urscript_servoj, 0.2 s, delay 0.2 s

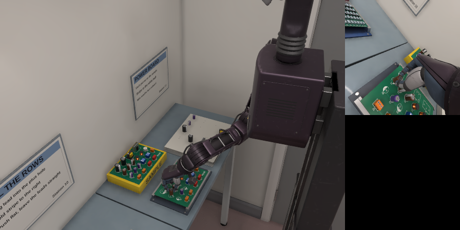R joints 8 15 -56 101 -15 -69 55, 368 19 856, 0 0 -100, 99 13 0, 4, tips 13 27 105, 13 51 106, 6 38 53, -8 36 47, -18 35 43. Torso joints 839. Base. Camera 63 790 1792, 28 -76 -59, -94 -33 -3
servoj([0.1315, 0.2672, -0.9845, 1.7651, -0.2561, -1.2107, 0.9544])
rq_move(241)
set_thumb([0.013, 0.027, 0.105])
set_index([0.013, 0.051, 0.106])
set_middle([0.006, 0.038, 0.053])
set_ring([-0.008, 0.036, 0.047])
set_little([-0.018, 0.035, 0.043])
set_torso([0.839])
set_base([0.000, 0.000, 0.0000])

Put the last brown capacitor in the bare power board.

servoj([0.1142, 0.2457, -0.9738, 1.7500, -0.3139, -1.2184, 0.9980])
rq_move(255)
set_thumb([0.014, 0.039, 0.101])
set_index([0.015, 0.038, 0.101])
set_middle([0.006, 0.038, 0.052])
set_ring([-0.008, 0.035, 0.048])
